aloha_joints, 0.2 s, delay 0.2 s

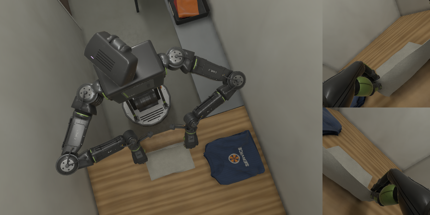R joints 93 42 -114 132 31 -82 104, 429 -139 151, 13 -4 -99, 99 -4 13, 0, tips 16 38 125, 22 50 126, 5 45 124, -13 47 122, -28 49 109. L joints 80 51 -99 124 33 -59 75, 463 126 144, 11 -7 -99, -95 28 -12, 0, tips 17 -42 125, 24 -53 126, 6 -47 126, -13 -47 122, -28 -49 109. Torso joints 444. Base. Camera 323 18 1218, -11 5 -99, 41 91 0
[1.393, 0.897, -1.727, 2.168, 0.570, -1.037, 1.304, 0.00, 0.017, -0.042, 0.125, 0.024, -0.053, 0.126, 0.006, -0.047, 0.126, -0.013, -0.047, 0.122, -0.028, -0.049, 0.109, 1.620, 0.739, -1.998, 2.311, 0.542, -1.427, 1.820, 0.00, 0.016, 0.038, 0.125, 0.022, 0.050, 0.126, 0.005, 0.045, 0.124, -0.013, 0.047, 0.122, -0.028, 0.049, 0.109, 0.444, 0.000, 0.000, 0.000]

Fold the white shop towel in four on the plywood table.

[1.451, 0.816, -1.721, 2.005, 0.788, -1.012, 1.159, 0.00, 0.019, -0.079, 0.105, 0.019, -0.032, 0.116, 0.005, -0.037, 0.120, -0.013, -0.047, 0.122, -0.028, -0.049, 0.109, 1.649, 0.743, -1.955, 2.167, 0.723, -1.301, 1.672, 0.00, 0.020, 0.076, 0.106, 0.019, 0.029, 0.115, 0.005, 0.038, 0.120, -0.013, 0.047, 0.122, -0.028, 0.049, 0.109, 0.444, 0.000, 0.000, 0.000]
